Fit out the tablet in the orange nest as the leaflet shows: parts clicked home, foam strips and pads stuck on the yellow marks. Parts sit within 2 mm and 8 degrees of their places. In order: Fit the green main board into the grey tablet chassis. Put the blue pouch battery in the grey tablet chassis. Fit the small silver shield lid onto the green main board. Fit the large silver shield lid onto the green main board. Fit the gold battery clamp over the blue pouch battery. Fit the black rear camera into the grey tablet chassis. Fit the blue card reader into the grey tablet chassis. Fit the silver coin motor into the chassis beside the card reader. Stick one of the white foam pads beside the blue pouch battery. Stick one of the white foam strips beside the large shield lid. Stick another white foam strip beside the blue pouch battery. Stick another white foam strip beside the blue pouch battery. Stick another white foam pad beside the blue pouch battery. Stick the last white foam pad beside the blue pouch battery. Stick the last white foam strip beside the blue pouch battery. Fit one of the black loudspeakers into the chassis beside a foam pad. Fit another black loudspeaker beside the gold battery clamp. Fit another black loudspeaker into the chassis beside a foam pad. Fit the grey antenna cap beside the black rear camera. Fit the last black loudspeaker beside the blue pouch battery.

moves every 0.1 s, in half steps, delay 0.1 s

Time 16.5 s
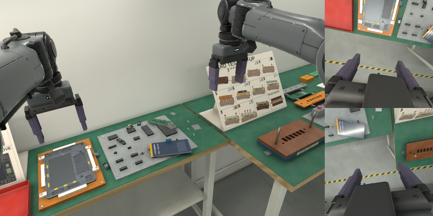C530 R546577408500600500589500546094e567529320 L430586363500600500589500546094e454526276

hold
R511500488502502499500
R526500472503502495500
R544500450504504492500
R555496432504506489500
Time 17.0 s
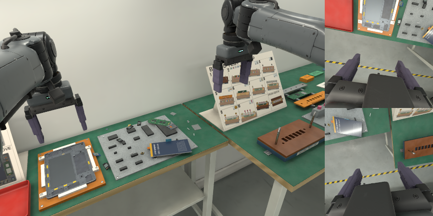C530 R550577404503600502589497545094e570530317 L430586363500600500589500546094e454526276

R556490421505504488500
R554484418507502489500
R548478418505502490500
R544474419505502490500
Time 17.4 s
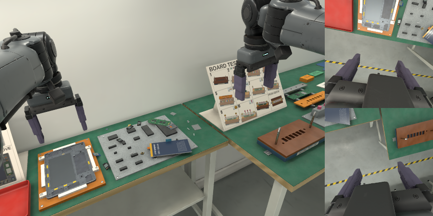C530 R562574386511599506590487542094e583529300 L430586363500600500589500546094e454526276

R538468418504500492500
R533462418502500493500
R523464428503500495500
R516472445
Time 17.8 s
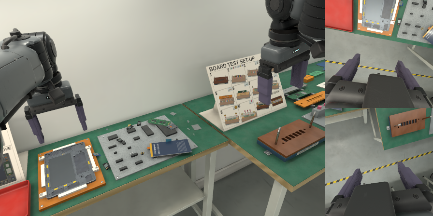C530 R570566368517598509589481541094e597523283 L430586363500600500589500546094e454526276

R509482467
R502492487
R502500499499498498500
hold
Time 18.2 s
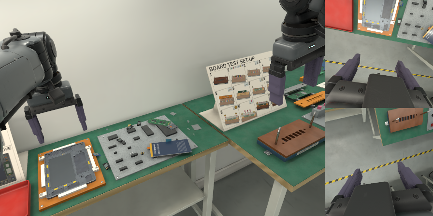C530 R571563362518598510589480541094e603518276 L430586363500600500589500546094e454526276

R500500500500500500500
L498498501
L491494508504504505500
L480486520507508512500
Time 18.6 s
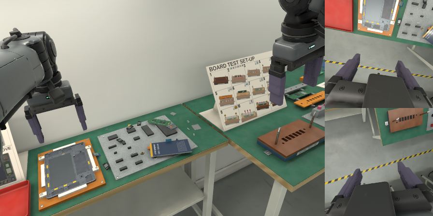C530 R572563362518598510589480542094e603518276 L430585364500600500589500546094e454526276

L470478530510514518500
L462468542514520522500
L458460549518526527500
L457454555520532533500e434486496
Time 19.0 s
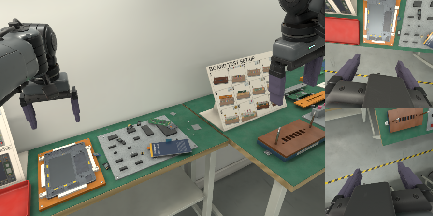C530 R572563362518598510589480542094e603518276 L423580371485598510593510535094e448525276

L463454555520538536500e421480493
L467456551520544536500e417474492
L477462541517548533500e414468488
R500500500 L484472527511554532500e409462485
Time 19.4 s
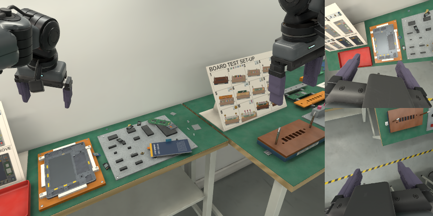C530 R572563362518598510589480542094e603518276 L415570383466589532594533509094e431520275

L488488507506558529500e406454482
L490506485499560524500e407446476
L488522461490560519500e411438473
L483536436483558514500e416432469
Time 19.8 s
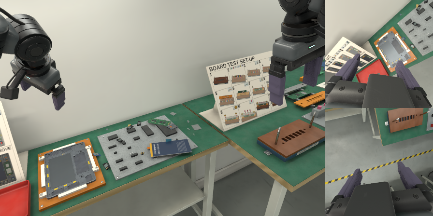C530 R571563362518598510589480542094e603519277 L412569381468581550578553465094e406507270

L472544408474554509500e421428465
L465550381467548504500e430426460
L458550360463542500500e439426455
L453546346459534495500e447430453
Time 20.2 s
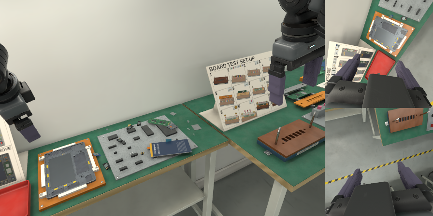C530 R571563362518598510589480542094e603518277 L406578361479588542558546433094e394495264

L453536338458524491500e457436455
L458524342460516489500e465440456
L465516349463510490500e475448458
L472510367468506490500e482458463
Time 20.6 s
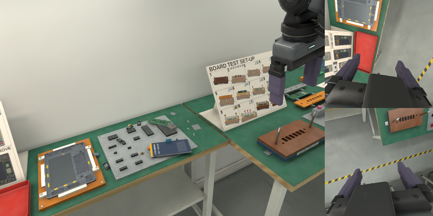C530 R571563362518598510589480542094e603518277 L395585322491599514546517413094e383478251

L480504389474502491500e487466469
L487498417481500493500e492476478
L493498448488500495500e495484488
L496500477493500498500
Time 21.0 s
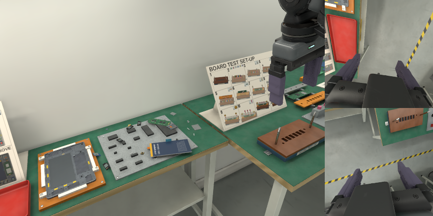C530 R571563362518598510589480542094e603518277 L392586304496600500546502411094e381473246

hold
hold
L500500500
hold
B502499500
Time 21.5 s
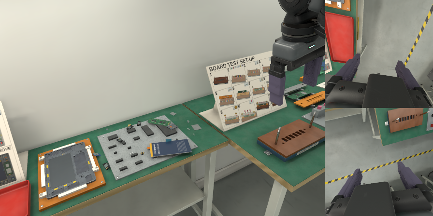C530 R571563362518598510589480542094e603518277 L392586302497600498546500411094e381472245

B506494500
B513488500
B520482500
B527477500
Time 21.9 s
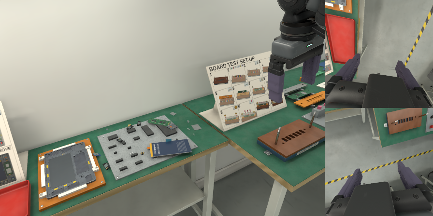C530 R573563367518598510589479542094e604518280 L393586307497600498546500411094e382472249

B532472500
B537467500
B542463500
B546460500
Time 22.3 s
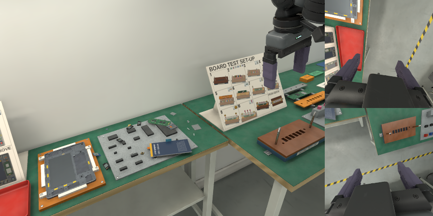C530 R578563386518598510589480542094e609518298 L398586326497600498546500411094e386472267

B549457501
B550456501
B551455500
B551455500
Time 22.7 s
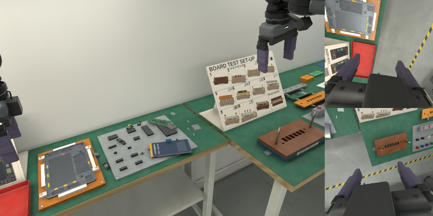C530 R584563415518598510589479542094e615518326 L405586355497600498546500411094e393472294

B550456500
B548458500
B545460500
B541464500
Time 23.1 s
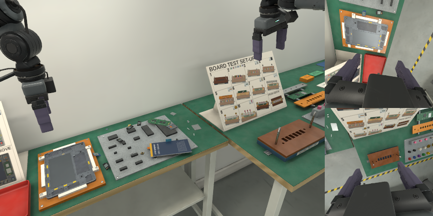C530 R591563443518598510589479542094e622518354 L412586383497600498546500411094e400472323

B537468500
B532472500
B526477501
B519483501
